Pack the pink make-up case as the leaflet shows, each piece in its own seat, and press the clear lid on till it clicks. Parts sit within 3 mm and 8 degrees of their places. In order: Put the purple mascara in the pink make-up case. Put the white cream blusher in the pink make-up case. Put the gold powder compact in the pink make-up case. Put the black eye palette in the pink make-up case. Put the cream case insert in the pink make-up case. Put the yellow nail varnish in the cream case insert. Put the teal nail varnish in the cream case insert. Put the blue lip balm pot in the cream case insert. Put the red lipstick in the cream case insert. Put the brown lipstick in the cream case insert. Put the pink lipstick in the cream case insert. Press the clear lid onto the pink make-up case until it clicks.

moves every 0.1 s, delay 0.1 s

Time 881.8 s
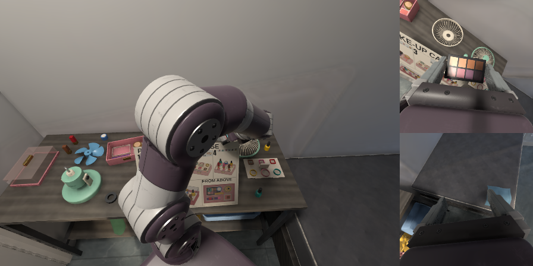C546 R626640207569564534545500411094e562543211 L527622367487575565590482539089e494540291 E542546

L438499518502502502500
L438498519502502502500
L438499518502501503500
L438500518502501503500
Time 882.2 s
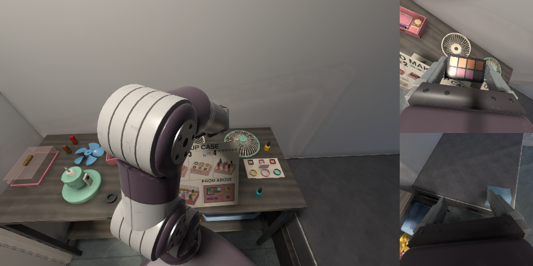C546 R626640207569564534545499411094e562543212 L502622375488572568592482535089e487539286 E542546

L439504518501501503500
L440511518501501503500e496504520
L442517517500502504500
L448521513498501503500
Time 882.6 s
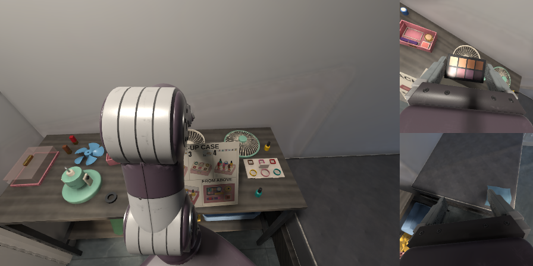C546 R626640207569564534545500411094e562543212 L478624383488571570593485532089e485540290 E542546

L453520511498501503500
L454520511499501503500e486519522
L449522513499501503500e480517528
L443525516499501503500e473519534
